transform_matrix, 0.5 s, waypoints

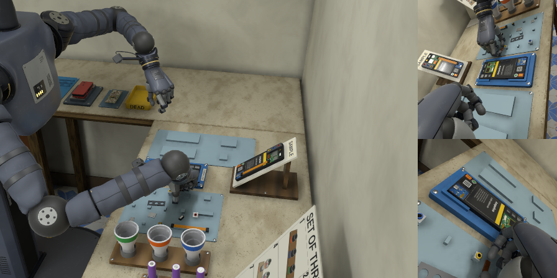R 528 -92 800, 0 0 -100, 2 100 0, 9, tips 18 30 106, 18 64 108, 7 44 75, -10 40 66, -21 39 60. L 404 187 922, 0 0 -100, -67 74 0, 23, tips 16 -20 107, 17 -73 108, 6 -43 74, -10 -40 66, -22 -39 59. Base. Camera 714 -1049 1644, -9 83 -55, 99 13 3
right matrix: -1.000 0.017 0.001 0.528 0.017 1.000 0.000 -0.092 -0.001 0.000 -1.000 0.800; gripper: 0.009; thumb: 0.018 0.030 0.106; index: 0.018 0.064 0.108; middle: 0.007 0.044 0.075; ring: -0.010 0.040 0.066; little: -0.021 0.039 0.060
left matrix: -0.744 -0.668 0.000 0.404 -0.668 0.744 0.002 0.187 -0.002 0.001 -1.000 0.922; gripper: 0.023; thumb: 0.016 -0.020 0.107; index: 0.017 -0.073 0.108; middle: 0.006 -0.043 0.074; ring: -0.010 -0.040 0.066; little: -0.022 -0.039 0.059
base: 0.000 0.000 0.000

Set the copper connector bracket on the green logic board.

right gripper: 0.002; thumb: 0.018 0.035 0.106; index: 0.019 0.058 0.108; middle: 0.007 0.044 0.074
left matrix: -0.738 -0.675 0.005 0.404 -0.675 0.738 0.002 0.187 -0.005 -0.002 -1.000 0.922; thumb: 0.016 -0.021 0.107; index: 0.017 -0.073 0.107; little: -0.021 -0.039 0.059
